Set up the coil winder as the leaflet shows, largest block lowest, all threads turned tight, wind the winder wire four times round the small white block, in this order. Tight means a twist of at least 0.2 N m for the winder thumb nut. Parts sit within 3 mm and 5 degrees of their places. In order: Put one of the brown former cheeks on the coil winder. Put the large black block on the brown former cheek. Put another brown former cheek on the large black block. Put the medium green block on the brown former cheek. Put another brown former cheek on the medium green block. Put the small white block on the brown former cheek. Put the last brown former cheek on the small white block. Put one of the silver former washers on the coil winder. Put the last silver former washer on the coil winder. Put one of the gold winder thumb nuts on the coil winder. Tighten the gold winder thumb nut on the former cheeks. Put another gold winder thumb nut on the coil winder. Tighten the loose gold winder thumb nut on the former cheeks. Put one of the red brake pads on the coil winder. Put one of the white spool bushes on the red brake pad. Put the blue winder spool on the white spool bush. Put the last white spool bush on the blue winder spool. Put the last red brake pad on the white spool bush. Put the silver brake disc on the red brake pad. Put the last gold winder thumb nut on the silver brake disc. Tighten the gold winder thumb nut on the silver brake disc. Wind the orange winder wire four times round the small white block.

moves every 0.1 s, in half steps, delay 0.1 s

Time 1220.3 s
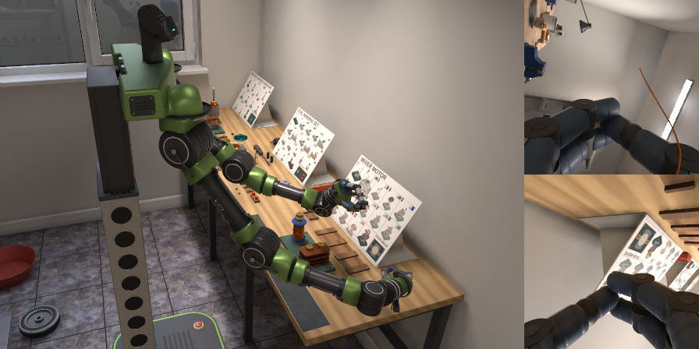C528 R615733528528534590405523521000t500496643i512505646m488505646e503700513 L583677545534475409508405529000t500500643i512498645m488498645e482685615

R480430415494496480500t500500501
R476416402492496477500
R475406400492494477500
R473396406492494477500
R473386415492492477500
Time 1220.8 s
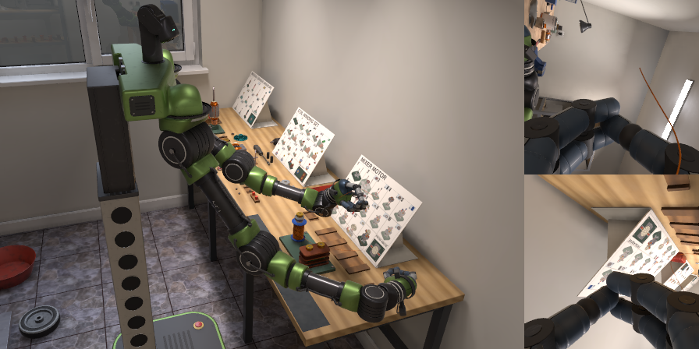C528 R611720511530534589408536518000t500497644i512505646m488505646e502699506 L583677545534475409508405529000t500500643i512498645m488498645e482685615

R473378424492492477500
R473374431492492477500
R475370434493492479500
R474372437493490479500
R471368441493490479500
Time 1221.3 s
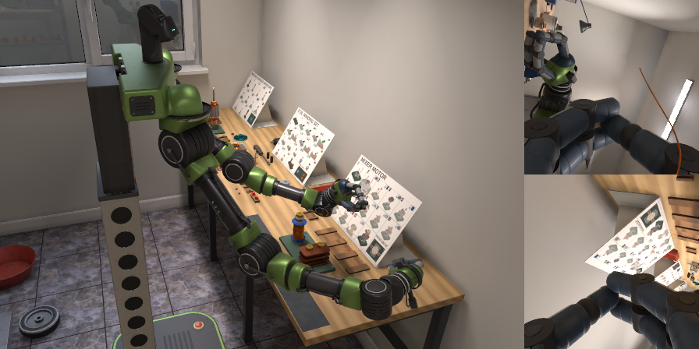C528 R607696495532535588414551511000t500497644i512505646m488505646e503694497 L583677545534475409508405529000t500500643i512498645m488498645e482685615

R469368446493490479500 Lt500485491i500514493m500514493
R467366454493488479500 Lt500498497i500501498m500501498
R463362460495484478500 Lt500522502i500483501m500483501
R460362471495482478500 Lt500535503i500468502m500468502
R458360477495480478500t500501500 Li500471502m500471502
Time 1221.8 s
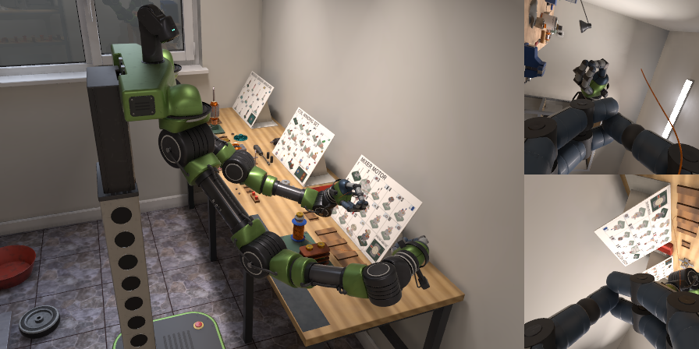C528 R601670484530534589422563502000t500497644i512505646m488505646e506685488 L583677545534475409508405529000t500503642i512495645m488495645e482685615

R457360482494480476500 Lt500523501i500477501m500477501
R456362485494478476500 L494498505i500488499m500488499
R457368487493480479500 L489500517
R459378487494482480500 L485504531
R466400491496484484500 L481506542i500499500m500499500
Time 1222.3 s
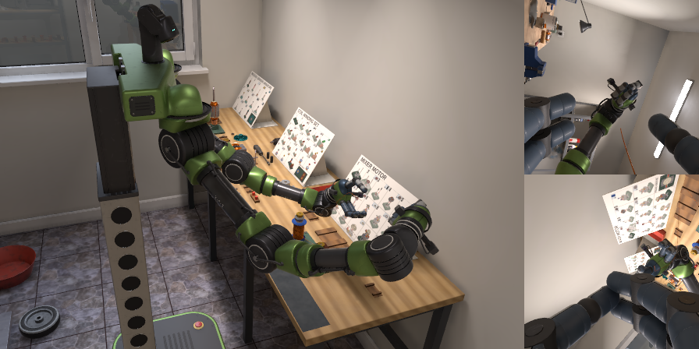C528 R593643480523534591434574489000t500497644i512505646m488505646e510673479 L582677545534475409508405529059t500538646i512463647m488463647e481686616

R474426493498488488500 L481506546
R485458497 L481506546502498499500
R491480500 L482504543506498495500
L484504542512494489500
R496496502 L484504547520490483500
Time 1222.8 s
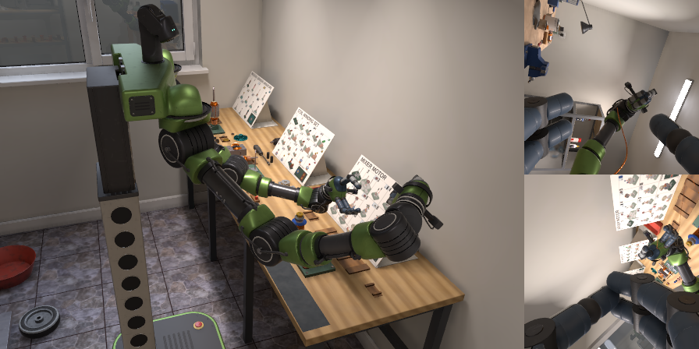C528 R589629478519534592441579482000t500497644i512505646m488505646e512665475 L579679553535476409507404528060t500539646i512462647m488462647e476693621

L482506552528486476500
L481506559533482473500
L481508562534482471500
L482508564536480470500
L483510563536482470500
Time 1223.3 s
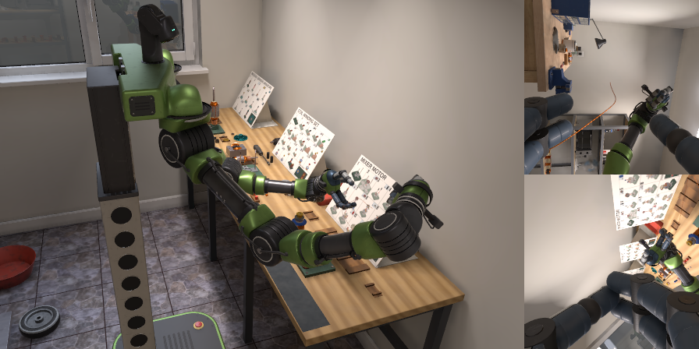C528 R589628478518534592441579483000t500497644i512505646m488505646e512665475 L577681564541487410490401509060t500539646i512462647m488462647e470699628

L483510563537482472500
L483512566538482478500
L482514568541482483500
L481516571543480491500
L482516573544480497500
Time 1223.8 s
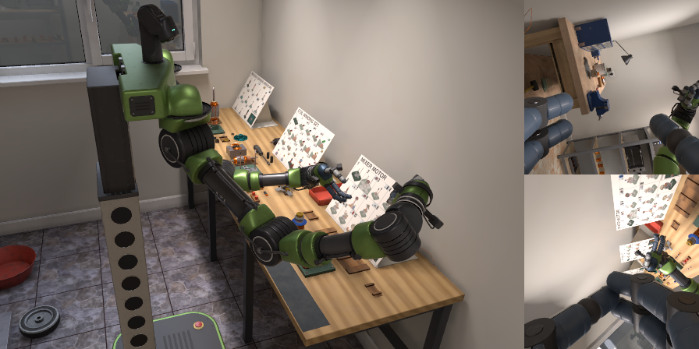C528 R589628478518534592441579483000t500497644i512505646m488505646e512665475 L574684577552503414473406481060t500539646i512462647m488462647e464704634

L482518573545478499500
L483518575546478501500
L483518575546478501500
L484520574547480503500
L484520574545480504500
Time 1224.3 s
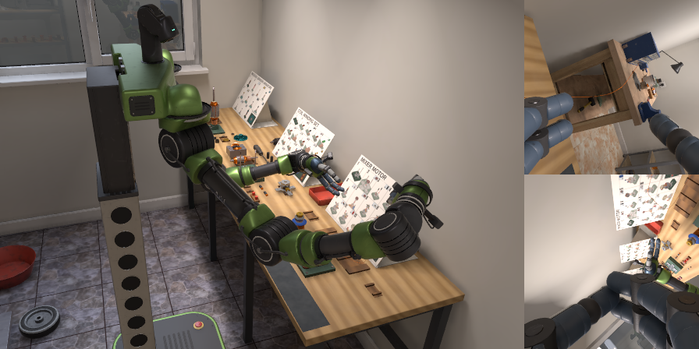C528 R589628478518534592441579483000t500497644i512505646m488505646e512665475 L572688592564527428477417449060t500539646i512462647m488462647e456709639

L484520572545480504500
L484520569542478503500
L486518564539480502500
L487514552532484501500
L492508540525488500500
